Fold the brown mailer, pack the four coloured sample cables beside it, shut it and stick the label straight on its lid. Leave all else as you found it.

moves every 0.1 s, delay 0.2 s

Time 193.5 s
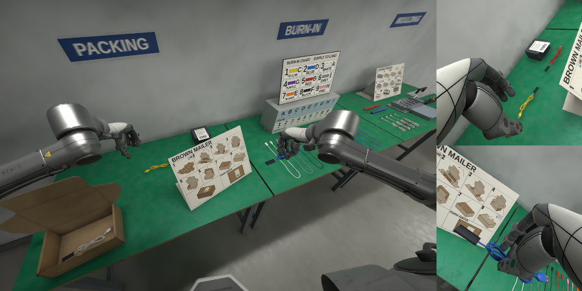C545 R565619357500600500454500589010t515531635i525559636m507554635r489553632e641585276 L417609354500600500496500400043t514479635i525420636m506420636r488419632e353576266 E492545

Rt497517496
Rt497517496
Rt497517496
Rt497517495
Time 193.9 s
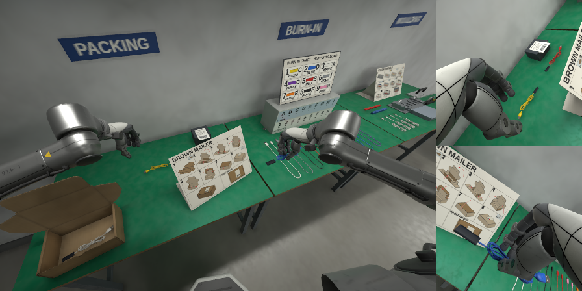C545 R565619357500600500454500589010t515531635i525559636m507554635r489553632e641585275 L417609353500600500496500400043t514479635i525420636m506420636r488419632e353576267 E492545

Rt497517495
Rt497517495 L498502504500498500500i500499500m500499500r500499500
Rt497517495 L492511521500493500500t499504500i500496500m500496500r500496500
Rt497517495 L486521537500489500500t499507499i500493500m500493500r500493500
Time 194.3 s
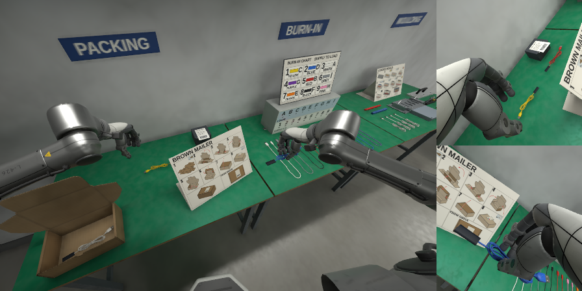C545 R565619357500600500454500589010t515531635i525559636m507554635r489553632e642585275 L417609354500600500496500400043t514479635i525420636m506420636r488419632e353576267 E492545

Rt497517495 L483526544500487500500t499510499i500490500m500490500r500490500
Rt497517496 L483527544501487501500t498510500i500489500m500489500r500489500
Rt497517496 L484530540501487501500t498511500i500489500m500489500r500489500
Rt497517496 L485535536501488501500t499508500i500492500m500492500r500492500
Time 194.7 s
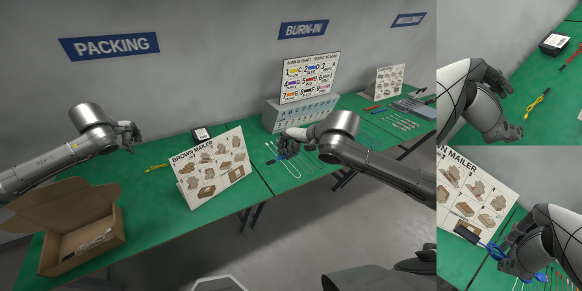C545 R565619357500600500454500589010t515531635i525559636m507554635r489553632e642585275 L411618369501600499512499401060t512487634i525411636m506411636r488410632e358582274 E492545

Rt497517495 L487541530502490501500
Rt497517495 L489546523502491501500e520522511
Rt497517495 L491550517501493500500
Rt497517495 L493552513501495500500
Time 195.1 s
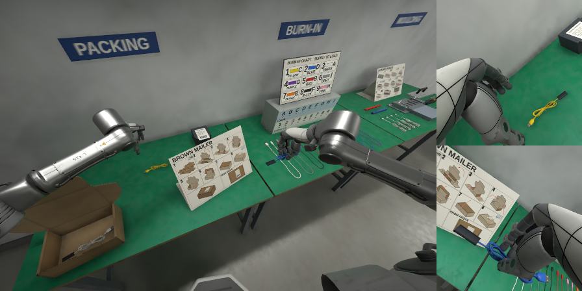C545 R565619357500600500454500589010t515531635i525559636m507554635r489553632e642585275 L406634384500600499527499404079t511496634i525401636m506401636r488401632e367591281 E492545

Rt497517495 L494553510502495501500
Rt497517495 L494553508502495501500
Rt497517496 L495553508501495500500e523521506
Rt497517496 L495547507501496500500
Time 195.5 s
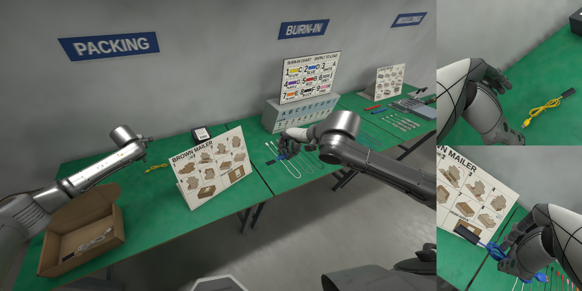C545 R565619357500600500454500589010t515531635i525559636m507554635r489553632e642585275 L403657390500600499536499407080t511497634i525401636m506401636r488400632e375601284 E492545

Rt497517496 L497526504
Rt497517495 L499508500
Rt497517495
Rt497517495
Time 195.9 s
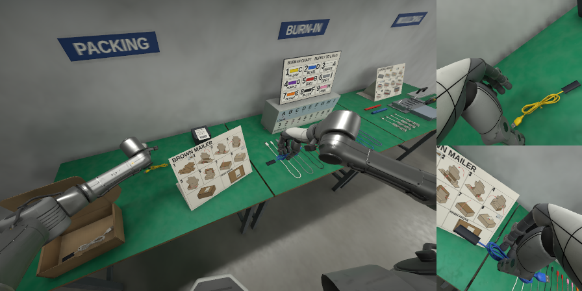C545 R565619357500600500454500589010t515531635i525559636m507554635r489553632e642585275 L401672393500600499539499408080t511497634i525401636m506401636r488400632e383607285 E492545

Rt497517495
Rt497517495
Rt497517495 L500500500
Rt497517496 L500499500
Rt497517496
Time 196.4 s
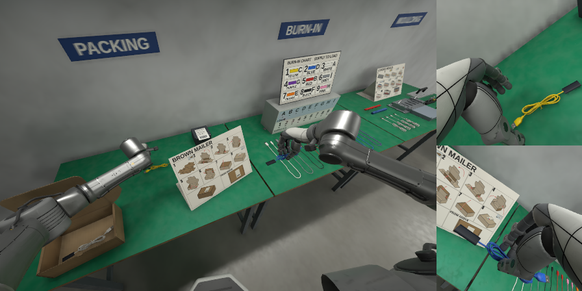C545 R565619357500600500454500589010t515531635i525559636m507554635r489553632e642585275 L401672393500600500539500408080t511497634i525401636m506401636r488400632e383608285 E492545

Rt497517496
Rt497517495
Rt497517495 L499500499i500499500
Rt497517495 L505511507t501497500i500503500m500504500r500503500
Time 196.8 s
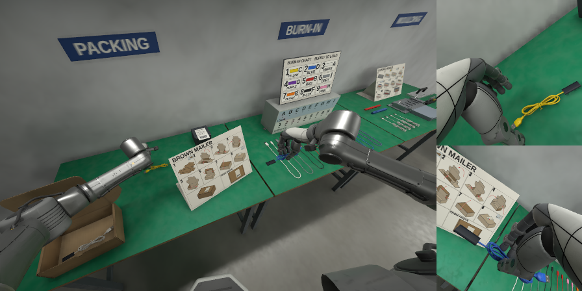C545 R565619357500600500454500589010t515531635i525559636m507554635r489553632e642585275 L401672393500600500539500408080t511497634i525401636m506401636r488400632e383608285 E492545

Rt497517495 L513527517t501496500m500505500r500504500
Rt497517495 L518535522t501496500i500504500m500505500r500504500
Rt497517495 L517535520t501496500i500504500m500505500r500504500
Rt497517496 L512531514501500501500t501496500m500505500r500504500
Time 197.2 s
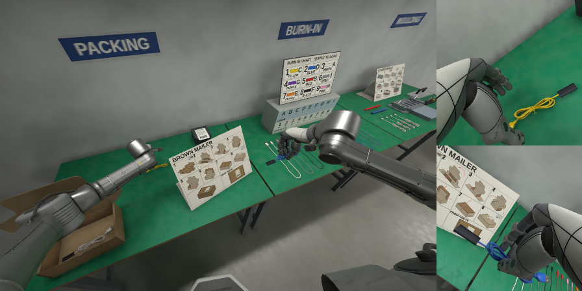C545 R565619357500600500454500589010t515531635i525559636m507554635r489553632e642585275 L405680398501600499539499408073t511494634i525404636m506405636r488404632e389610289 E492545

Rt497517496 L506527506t501496500i500504500m500505500r500504500
Rt497517495 L502524501t501496500i500504500m500505500r500505500
Rt497517495 L499523499t501496500i500504500m500505500r500505500
Rt497517495 L499516499t501496500i500504500m500506500r500505500
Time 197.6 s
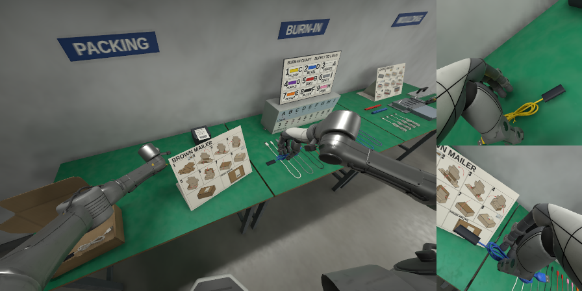C545 R565619356500600500454500589010t515531635i525559636m507554635r489553632e641585275 L409693403500600499539499408063t512489634i525408636m506411636r488408632e405613296 E492545

Rt497517495 Lt501496500i500505500m500506500r500505500
Rt497517495m500497498 L500502497t501496500i500505500m500505500r500505500
Rt497517495 Lt501496500i500505500m500505500r500505500
Rt497517496 Lt501496500i500505500m500505500r500505500
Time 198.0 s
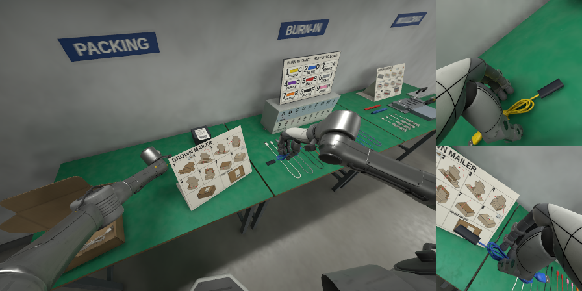C545 R565619357500600500454500589010t515531635i525559636m507554635r489553632e641585275 L408698404499600500539501408053t513484634i525413636m506417636r488415632e411614298 E492545

Rt497517496 L500502497t501496500i500505500m500505500r500506500
Rt497517496 Lt501496500i500505500m500505500r500506500
Rt497517496 Lt501496500i500506500m500505500r500506500
Rt497517496 Lt501495500m500505500r500506500
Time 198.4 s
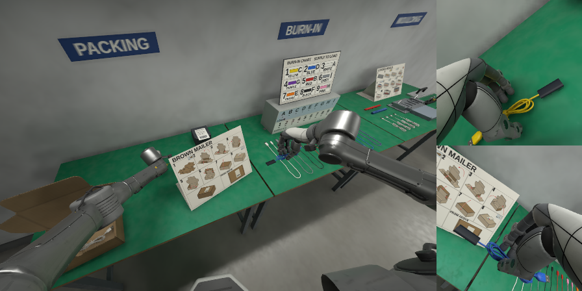C545 R565619357500600500454500589010t515531635i525559636m507554635r489553632e641585275 L409698404500600501539501408046t513482634i525415636m506423635r488422632e411614298 E492545

Rt497517495 Li500506499m500505500r500506500
Rt497517495 Lt501495500i500507499m500505500r500506500
Rt497517495 Li500506500m500505500r500506500
Rt497517496 Lt501495500i500504500m500505500r500506500
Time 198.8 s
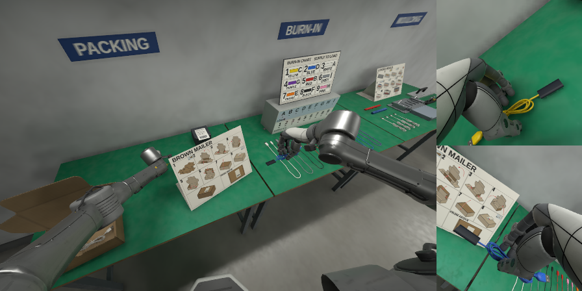C545 R565619357500600500454500589010t515531635i525559636m507554635r489553632e641585275 L409698404500600501539501408037t514478634i525420635m506430635r489430632e411614298 E492545

Rt497517496 Lt501495500i500504500m500505500r500506500
Rt497517496 Lt501494500i500505500m500505500r500506499
Rt497517495 Li500505500m500505500r500506499
Rt497517495 Lt501493500i500505500m500505500r500506500
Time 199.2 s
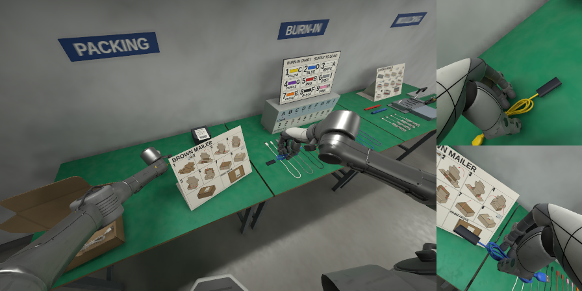C545 R565619357500600500454500589010t515531635i525559636m507554635r489553632e641585275 L409698404500600500539500408029t514476634i525425635m506436636r489437632e411614299 E492545

Rt497517495m499497499 Lt501492500i500506500m500505500
Rt497517495 Lt501491500i500506500m500505500r500503500
Rt497516496 Lt502490500i500506500
Rt497516495 Lt502489499i500506500
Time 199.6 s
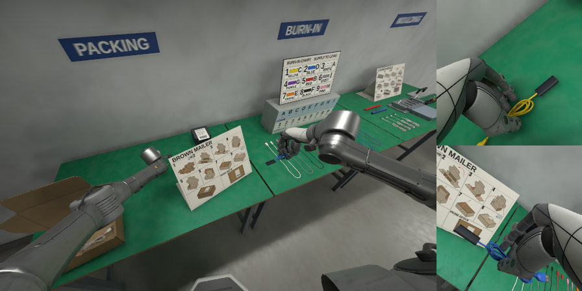C545 R565619357500600500454500589010t515531635i525559636m507554635r489553632e641585276 L409698404500600500539500408020t515473635i525432636m506442636r489444632e411614299 E492545

Rt497516495 Lt502487499i500506500
Rt497517495 Li500506500
Rt497517496 Lt501492498i500506499
Rt497516496 Lt502487497i500503499m500502499r500502500
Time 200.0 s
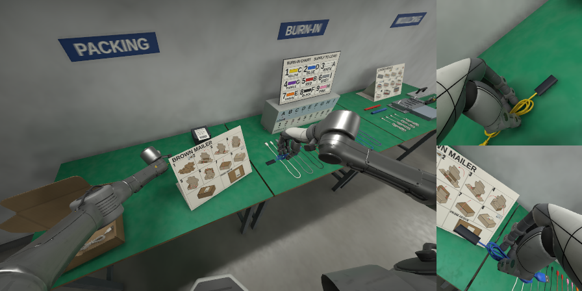C545 R565619357500600500454500589010t515531635i525559636m506554635r489553632e641585276 L409698404500600499539499408013t515471636i525439636m506444636r489445631e411614299 E492545

Rt497517496 Lt503481495i499505498m500504498r500504500
Rt497517496 Lt502487498i499503499m500502499r500502500
Rt497517496 Lt500498500i500501500m500499500r500499500
Rt497517495 Lt500501500i500499500r500498499
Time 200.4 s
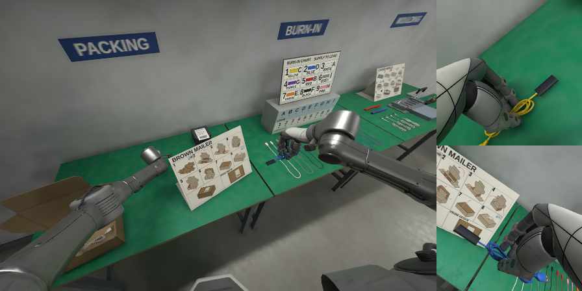C545 R565619357500600500454500589010t515531635i525559636m506554635r489553632e641585276 L409698404500600499539499408011t515470636i525440636m506445636r488446632e411614299 E492545

Rt497517495 Lt500502500m500499500r500498499
Rt497517495 Lt500502500i500499500m500498500r500498500
Rt497516496 Lt500502500i500498500r500498500
Rt497516496 Lt499505500i500496500m500495500r500495500
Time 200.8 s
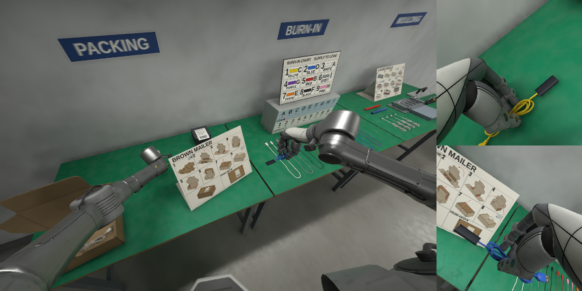C545 R565619357500600500454500589010t515531635i525559636m506554636r489553632e641585276 L409698404500600499539500408014t515471636i525439636m506444636r488444631e411614299 E492545

Rt497516496 Lt499505499i500492500m500490500r500491500
Rt497517495 Lt499507499i500491500m500487500r500491499
Rt497517495 Lt499509498i500490500m500487500r500491500
Rt497517496 Lt498513498i500486499m500490499r500489500
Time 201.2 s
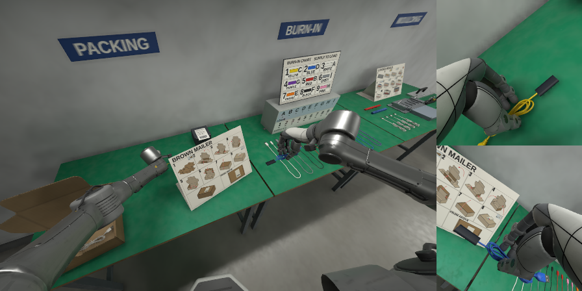C545 R565619357500600500454500589010t515531635i525559636m506554635r489553632e641585275 L409698404500600500539500408021t515472635i525434636m506436636r488437631e411614299 E492545

Rt497516496 Lt498515498i500482499m500487499r500488501
Rt497516496 Li499481500m500485500r500488500
Rt497517495 Lt500501501i499485500m500487500r500492500
Rt497517495 Lt500496502i500496501m500496501
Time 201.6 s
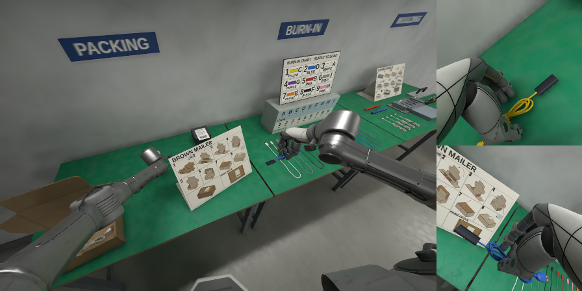C545 R565619357500600500454500589010t515531635i525559636m506554635r489553632e641585275 L409698404500600500539500408050t513486633i525419634m506421634r488423631e411614298 E492545

Rt497517496 Li501503501m500502501
Rt497516496 Lt501495501
Rt497517496 Lt501494500i500504500
Rt497517495 L499499498m500501500
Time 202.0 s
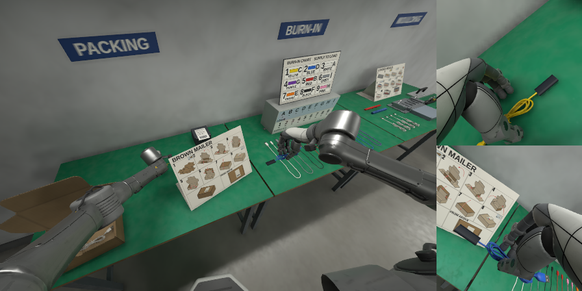C545 R565619357500600500454500589010t515531635i525559636m506554635r489553632e641585275 L409698404500600500539500408057t512487634i525414635m506414635r488417631e411614299 E492545

Rt497517495 L499490498t501487499i499505500m500502500
Rt497517495 L498480497t501482497i499509499m500505499e480495496
Rt497517496 L496473493t500501500i501500500m500501500e472493493
Rt497517496 L493470488
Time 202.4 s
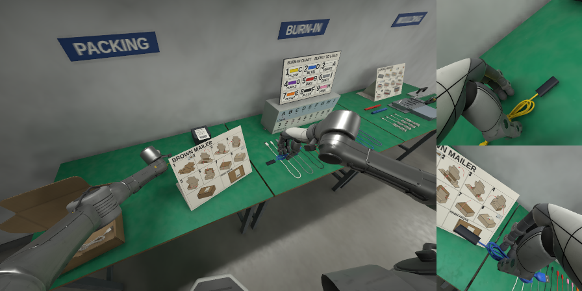C545 R565619357500600500454500589010t515531635i525559636m506554636r489553632e641585275 L409695404500600500539500408044t514478634i524419635m506416635r488417631e410614297 E492545

Rt497517496 L488466483i501495501
Rt497517495 L485464480
Rt497517495 L484464479
Rt497517495 L487469483
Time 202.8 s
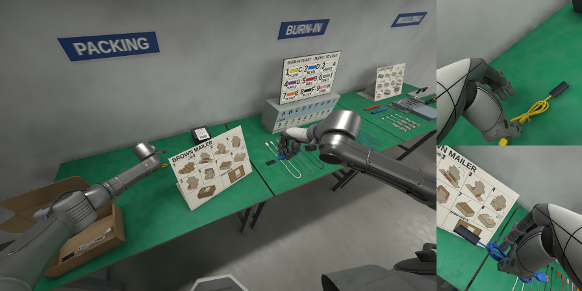C545 R565619357500600500454500589010t515531636i525559636m506554636r489553632e642585275 L405682399499600501540501408048t513481634i525417635m506417635r488417631e395611292 E492545

Rt497517496 L493483490
Rt497517496 L498494496
Rt497517496
Rt497517495
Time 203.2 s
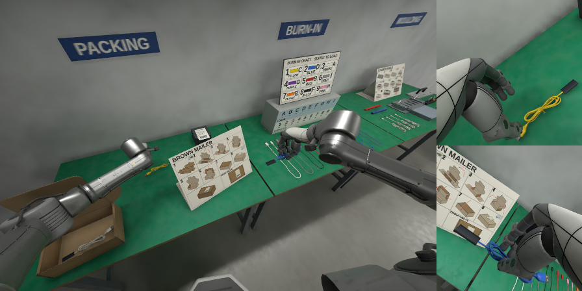C545 R565619357500600500454500589010t515531635i525559636m506554636r489553632e642585275 L401672394500600501539501408048t513481634i525417636m506417635r488417631e384609286 E492545

Rt497517495 L503505503500499500500
Rt497517495 L511520511500495500500
Rt497517496 L517533518500492500500
Rt497517496 L518536518500492500500e548508526
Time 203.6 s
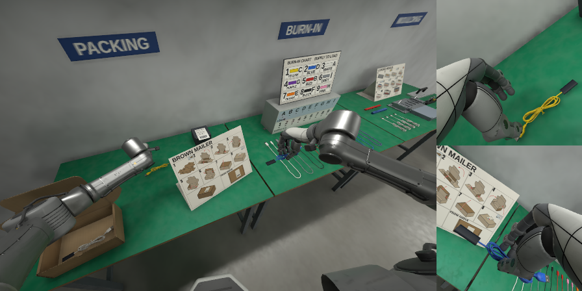C545 R565619357500600500454500589010t515531635i525559636m506554636r489553632e642585275 L402674395500600500541500409048t513481634i525417636m506417635r488417631e385609286 E492545

Rt497517496 L515533514500493500500e544505522
Rt497517495 L509527508e536504516
Rt497517495 L504524502501498501500
Rt497517495 L500522499
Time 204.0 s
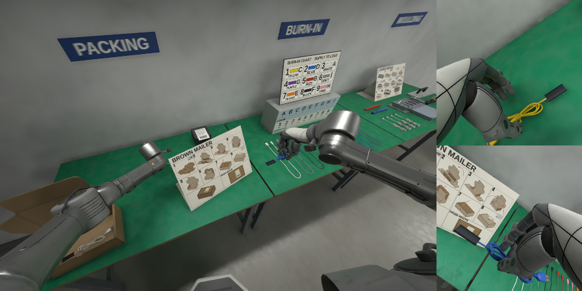C545 R565619357500600500454500589010t515531636i525559636m506554636r489553632e641585275 L409689402501600499550498414048t513481634i525417636m506417635r488417631e402612295 E492545

Rt497517495 L499519498
Rt497517496 L499510499501500500500
Rt497517496i498493497
Rt497517496 Li500499500
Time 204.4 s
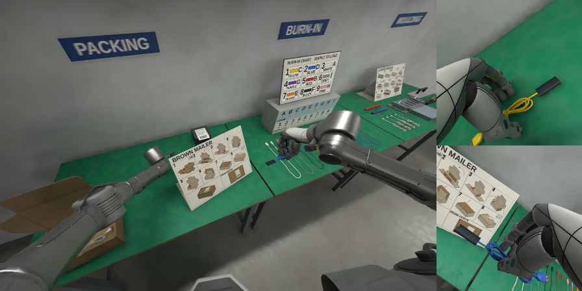C545 R565619357500600500454500589010t515531635i525559636m506554636r489553632e642585275 L410698403500600499551500414048t513481634i525418635m506417635r488417631e413614298 E492545

Rt497517495
Rt497517495i499492497 Lt501496500i500503500m500502500r500503500
Rt497516495 Lt501495500i500504500m500505500r500505500
Rt497516495
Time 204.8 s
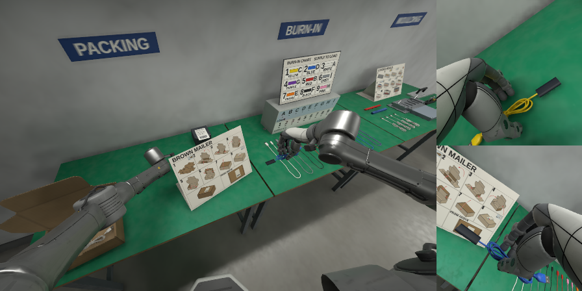C545 R565619357500600500454500589010t515531635i524560636m506554636r489553632e641585275 L409698403500600500551500414048t513482634i525418635m506417635r488417631e413614299 E492545

Rt497516495 Lt501495500i500505500m500505500r500505500
Rt497516495 Li500505500m500504500r500505500
Rt497516496 Lt501495500i500505500m500504500r500505500
Rt497516496 Lt501495500i500505500m500504500r500505500
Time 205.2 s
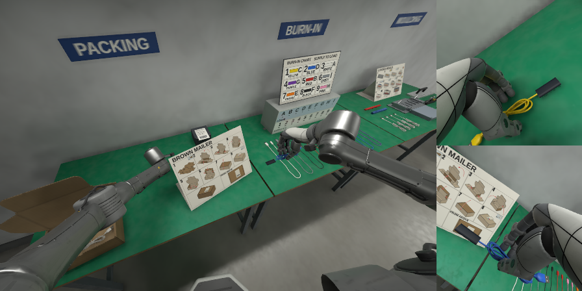C545 R565619357500600500454500589010t515531635i525559636m506554636r489553632e641585275 L409698403500600500551500414041t514478634i525420636m506423635r488423631e413614299 E492545

Rt497516496 Lt501495500i500506500m500504500r500505500
Rt497517495i499493497 Lt501495500i500506500m500504500r500505500
Rt497517495 Lt501495500i500507499m500505500r500505500
Rt497517495 Lt501495500i500508499m500504500r500505500
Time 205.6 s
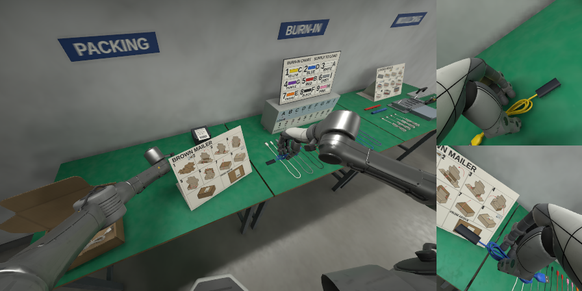C545 R565619357500600500454500589010t515531635i525559636m506554636r489553632e641585275 L409698403500600500551500414032t515474634i525423636m506428635r488430631e413614299 E492545

Rt497516496 L500502496t501495500m500505500r500505500
Rt497516496 Lt501495500i500504500m500505500r500505500
Rt497516496 Lt501495500i500504500m500505500r500505500
Rt497517496 Lt501494500i500504500m500505500r500505500
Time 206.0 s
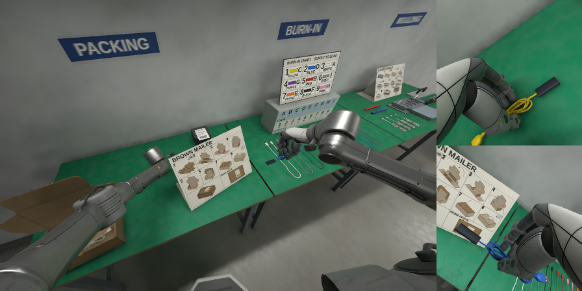C545 R565619357500600500454500589010t515531635i525559635m506554636r489553632e641585276 L410698403500600500551500414021t515469634i525431635m506434635r488436631e413614299 E492545

Rt497517496 Lt501493500i500504500m500505500r500505500
Rt497517496 Lt501492499i500504500m500505500r500505500
Rt497517495 Lt501493499i500504500m500505500
Rt497517495 Lt501492498i500501499m500500499r500501500
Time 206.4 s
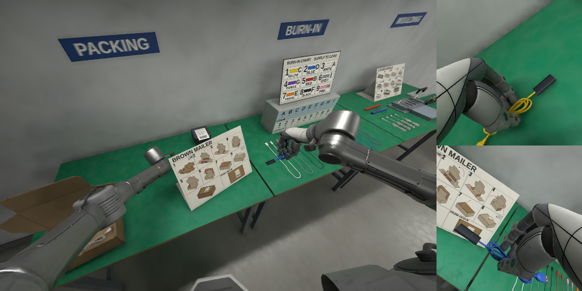C545 R565619357500600500454500589010t515531635i525559635m506554636r489553632e641585276 L410698403500600499551499414014t515468636i525435635m506440635r488442632e413614299 E492545

Rt497517495 Lt502485496i499504498m500501498
Rt497516495 Lt503478494i499506498m500503498
Rt497516495 Lt503477493i499509497m500505498r500501499
Rt497516496 Lt502479493r500502499
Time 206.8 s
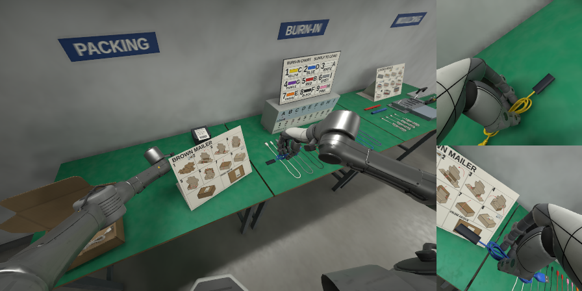C545 R565619357500600500454500589010t515531635i525560635m506554636r489553632e641585276 L410698403500600499551499414012t516467635i525436635m506441635r488443632e413614299 E492545

Rt497517496 Lt502479494r500504498
Rt497517496 Lt502479494
Rt497517496 Lt502479493
Rt497517495 Lt502479493
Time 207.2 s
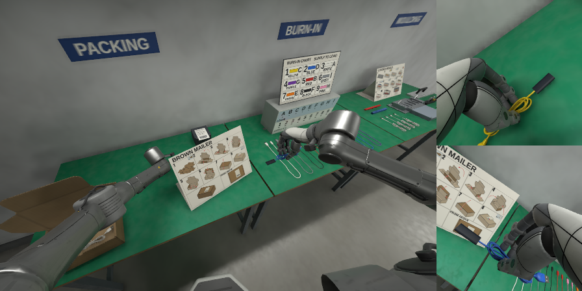C545 R565619357500600500454500589010t515531635i525559635m506554636r489553632e641585276 L410698403500600499551499414010t516465635i525436635m507441635r488443631e413614299 E492545

Rt497517495 Lt502479493
Rt497517495 Lt502479493
Rt497516495 Lt502479493
Rt497516495 Lt502479493
Rt497517496 Lt502479493
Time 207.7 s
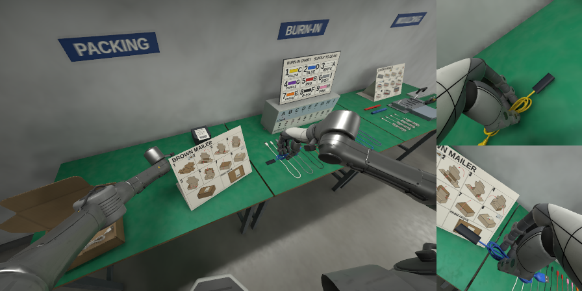C545 R565619357500600500454500589010t515531635i525560635m506554636r489553632e641585276 L410698403500600499551499414010t516465635i525436635m507441635r488443631e413614299 E492545

Rt497517496 Lt502479493
Rt497517496 Lt502479493
Rt497517495m500496498 Lt502479493i498510497
Rt497517495 L499501498t502479493
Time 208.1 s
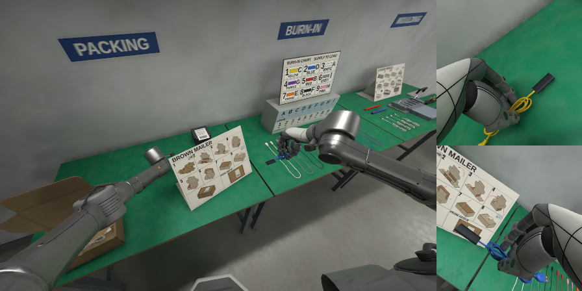C545 R565619357500600500454500589010t515531635i525559635m506554636r489553632e641585276 L410698403500600499551499414010t516465635i525436635m507441635r488443631e413614299 E492545

Rt497517495 L498498498t502479494
Rt497517496 L498492498t502480494
Rt497517496 L499480498t501482494i499509497
Rt497517495 L500466497t501485495i499508497m500504498r501503499
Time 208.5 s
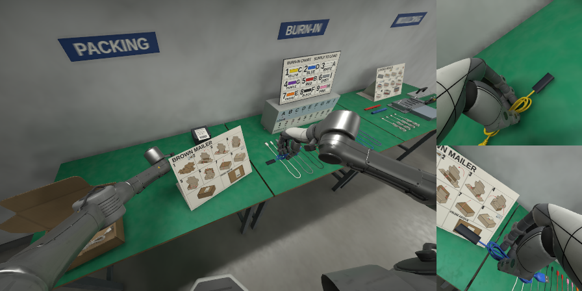C545 R565619357500600500454500589010t515531635i525559635m507554635r489553632e641585275 L410698403500600499551499414010t516465635i524436636m507441635r488443631e412614298 E492545

Rt497517495i499494498 L500452494t501483495
Rt497517495 L500443492t501481494i499509497e467485495
Rt497516495 L500439492t501479494i499510497m499505498e469481498
Rt497516495 L500439491t501480494e474481499
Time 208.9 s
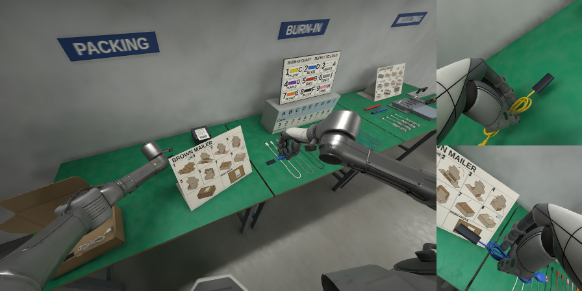C545 R565619356500600500454500589010t515531635i525560635m507554635r489553632e642585275 L410685402500600500551500414011t516465635i524436635m507441635r489443631e402613295 E492545

Rt497516495 L501440487t501480493i499510496e476482498
Rt497516496i499493498 L502441482t501480493r500504498e477483497
Rt497516496 L503443476t501480493e477484495
Rt497516496 L503445470t501480494
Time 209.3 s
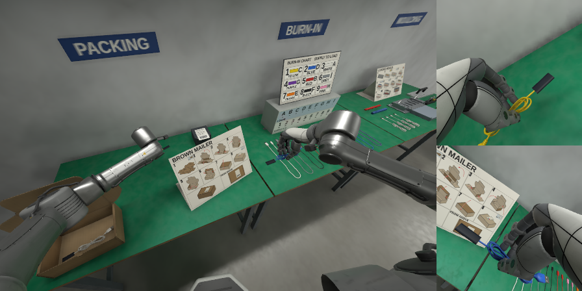C545 R565619357500600500454500589010t515531635i525560635m507554635r489553632e642585275 L410660398500600501551501414010t516465635i525436636m506441635r489443632e389606292 E492545

Rt497517495 L503450464t501480494r500503499
Rt497517495 L503458458499501500500t501480494
Rt497517495 L503469449500502501500t501480494
Rt497517495 L503481443501503501500t501480494e476500470
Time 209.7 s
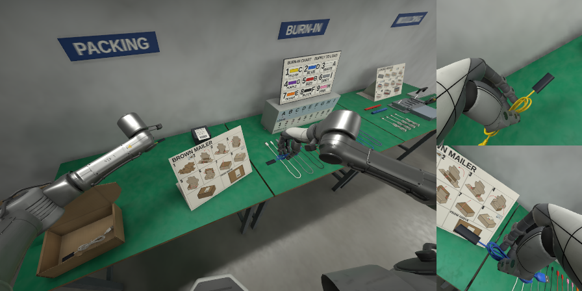C545 R565619357500600500454500589010t515531635i525559636m507554635r489553632e642585275 L412637386500600501551501414010t516465635i525436635m506441635r489443631e379601288 E492545

Rt497516495 L502492439501503501500t501480494r500504498e476502464
Rt497516496 L500500438501503501500t501480494e478505459
Rt497517496 L495507438502503502500t501480494e478505454
Rt497517496 L489512440502503502500t501480494
